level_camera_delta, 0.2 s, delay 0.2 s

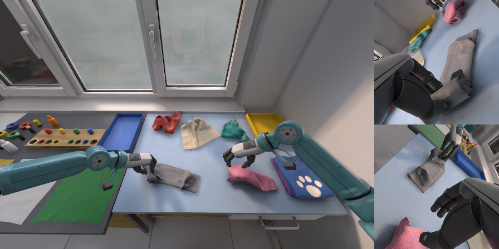R 198 485 287, 0 100 0, -98 0 21, 40, tips 15 19 124, 21 74 125, 4 75 126. L -161 550 298, 16 98 9, -88 19 -43, 8, tips 15 -30 125, 22 -52 126, 4 -53 126. Base. Head 0 43. Camera 1303, 0 68 73, 100 0 0

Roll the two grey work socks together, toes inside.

R500500500500500500499t500500500i500500500m500499500 L507488502489507524492t501485496i498510496m500505498 B500500500
